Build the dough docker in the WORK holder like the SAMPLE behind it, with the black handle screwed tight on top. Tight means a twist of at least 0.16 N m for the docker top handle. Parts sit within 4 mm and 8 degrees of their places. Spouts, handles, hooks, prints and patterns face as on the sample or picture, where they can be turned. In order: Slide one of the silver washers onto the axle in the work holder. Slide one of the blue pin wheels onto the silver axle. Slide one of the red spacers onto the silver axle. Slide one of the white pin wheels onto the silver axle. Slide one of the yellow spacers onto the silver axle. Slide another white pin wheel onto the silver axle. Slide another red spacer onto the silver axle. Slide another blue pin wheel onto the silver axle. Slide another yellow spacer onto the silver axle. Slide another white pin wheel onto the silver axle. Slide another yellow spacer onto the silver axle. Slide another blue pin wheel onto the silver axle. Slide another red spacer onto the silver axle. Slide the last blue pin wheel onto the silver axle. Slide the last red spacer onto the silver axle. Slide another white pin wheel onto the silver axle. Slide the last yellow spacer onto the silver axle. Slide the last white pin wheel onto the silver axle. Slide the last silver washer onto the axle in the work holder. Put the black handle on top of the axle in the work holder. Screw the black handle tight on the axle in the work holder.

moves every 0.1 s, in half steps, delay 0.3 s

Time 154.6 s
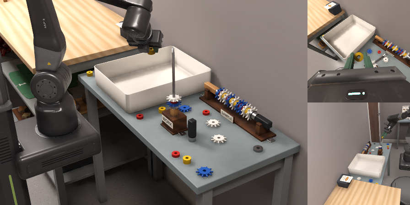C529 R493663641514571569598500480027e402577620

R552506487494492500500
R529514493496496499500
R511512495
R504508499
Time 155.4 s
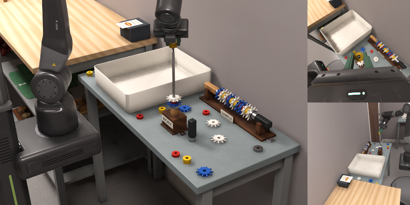C529 R507662637507576565599500489027e419579618

hold
hold
R499498502
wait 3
R498500500
R498502500
R498506500
R498508500
R498508500
R498508500
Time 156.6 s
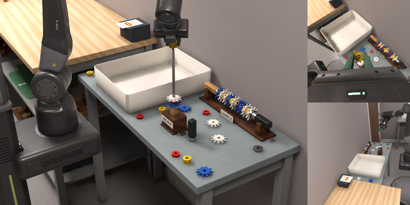C529 R507662637507576565599500489027e419579618

R498508500
R498508500
R498508500
R500510500
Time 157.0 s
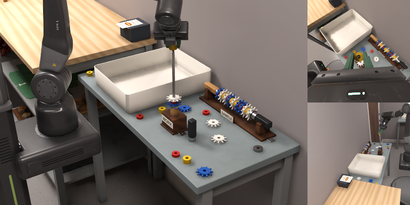C529 R507664637507576565599500489027e420579618

R500510500
R498508500
R498506500
hold
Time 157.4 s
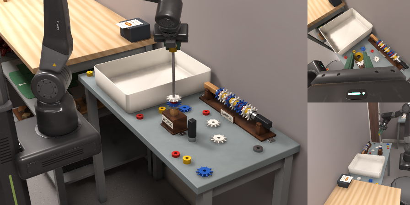C529 R507667637507576565599500489027e421579618

hold
hold
R499524502
R499556502
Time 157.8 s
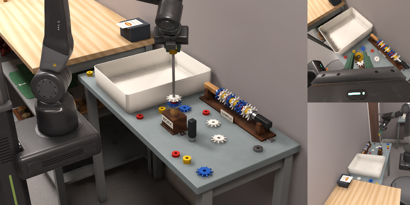C529 R507668637507576565599500489027e422579618

R498582500
R500596498
R500604500
R498604500
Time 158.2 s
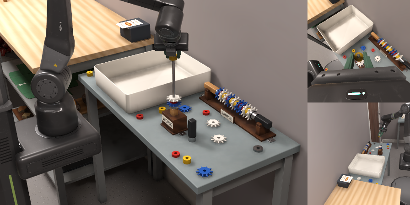C529 R507682637507575565599500489027e428580617

R498596500
R498582500
R498558500
R496534499
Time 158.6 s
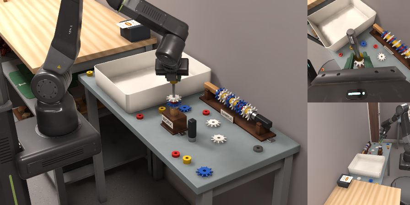C529 R507704637507575565599500489027e443586616

R498516500
R498508500500500500515
hold
R498500500
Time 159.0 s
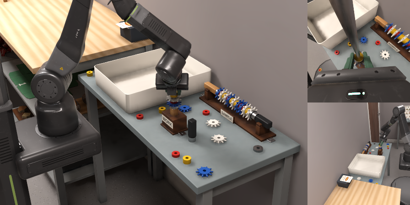C529 R507711637507576565599500489027e451589615

hold
hold
hold
R505488478500500500530
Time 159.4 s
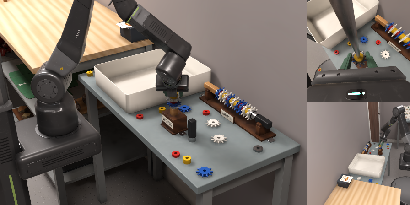C529 R507711637507575565599500489042e451589615

R516478457
R542484446
R566498444500502500500
R583516454500504500500
R589530467500504500500
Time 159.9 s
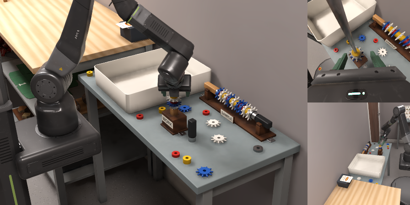C529 R514709628507575565599500489072e453590611

R587544476500504500500
R580556480500506498500
R569568479
R557574473500504498500
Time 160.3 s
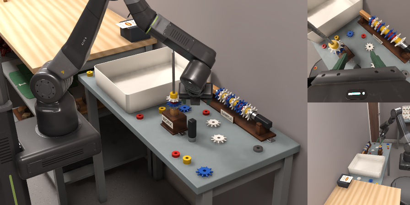C529 R531715621508575565599501486072e467601606

R539574474
R523564478
R511546487
R503530495
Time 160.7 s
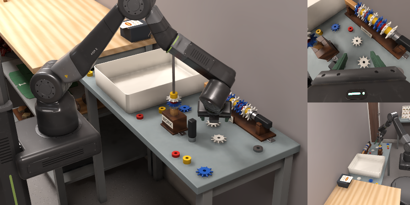C529 R544731615510575565599500484072e481615601

R500516498
R500506500
R498502500
hold
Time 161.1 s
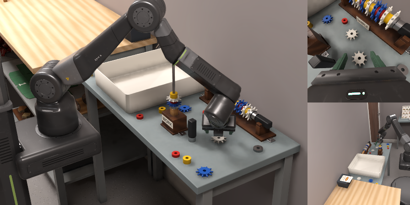C529 R546739613511575565599500484072e486621599

hold
hold
R498510500
R496520501
R496520501
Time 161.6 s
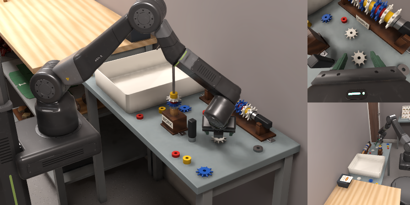C529 R546739613511575565599500483072e486621599

R498510500
hold
R498500500
R498500500500498500460
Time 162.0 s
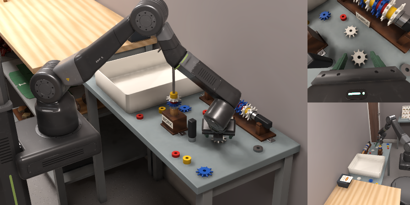C529 R545743613511575565599500483072e488623599

R498498500500498500460
R499498502500500500460
hold
R496498501500500500476
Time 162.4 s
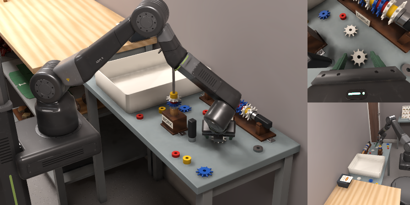C529 R546744613510575565599500484072e488624599

hold
hold
hold
R498498500500500500490
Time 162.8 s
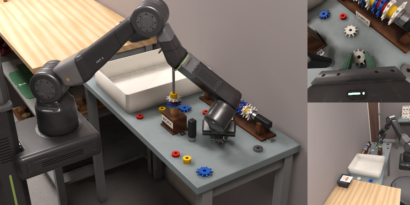C529 R546743613510575565599500484037e488624599

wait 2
R498474500
R496446501
R489420505
R484408508
R481400513500498500500
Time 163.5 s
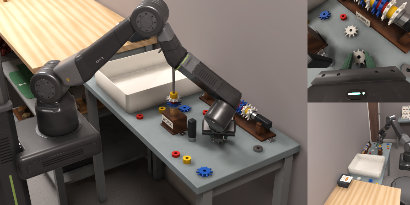C529 R546740613510575565599500484036e485620600

R479400516
R481400515502498500500
R483400513
R483402513
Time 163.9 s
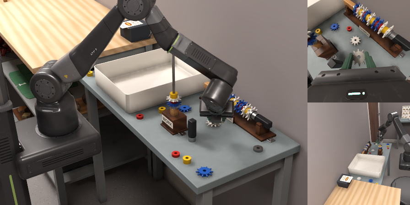C529 R542717616510576565599500485036e474606603

R479402516
R476402518
R472402519500498500500
R465406523
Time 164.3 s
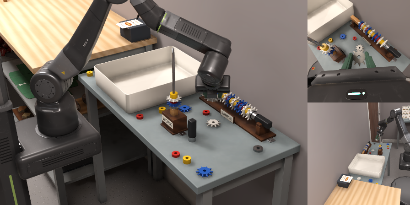C529 R539698618510575565599500485036e461596607

R459410525
R451416529500498500500
R442424533
R432436540500498500500
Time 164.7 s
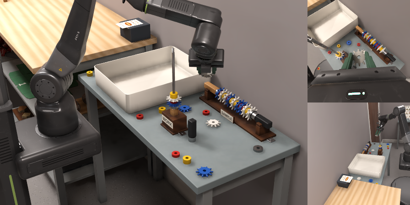C529 R531675623510575565599500486036e446587612

R426450541500498500500
R429472538500496500500
R438492532
R458504523
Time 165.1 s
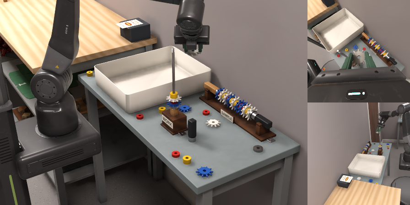C529 R517661632509575565599500487036e428581616

R474508513
R487508505500498500500
R495506503
hold
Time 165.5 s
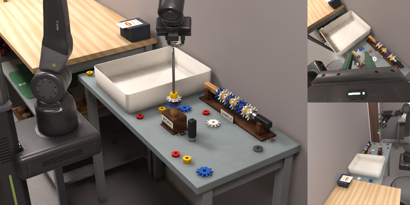C529 R508660637508575565599500488036e419579618

R498500500
hold
hold
hold
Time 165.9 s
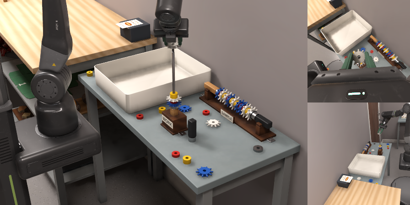C529 R507662637507575565599500489036e419579618

R500502500
R500504500
R498506500
R498506500
R498508500
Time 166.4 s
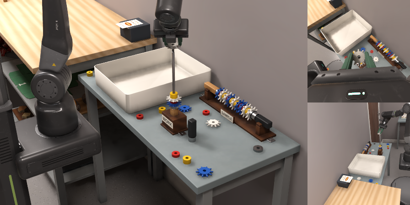C529 R507662637507575565599500489036e419579618

R498510500
R498508500
R498508500
R498508500
